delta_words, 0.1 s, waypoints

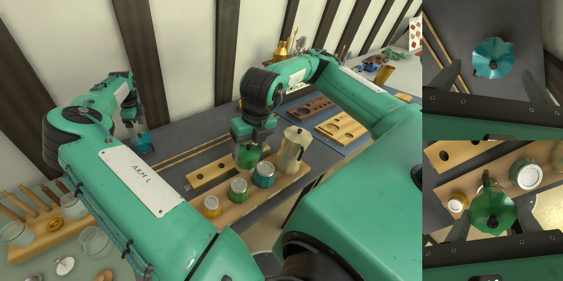R 108 400 386, 0 100 0, 94 0 34, 72. L -306 497 610, 0 100 -1, -8 1 100, 102. Base. Camera 619, 0 68 74, 100 0 0

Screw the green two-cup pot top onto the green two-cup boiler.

R left 15 down 38 near 18 ccw 11 close 10 L away 1 tipaway 0 B500500500
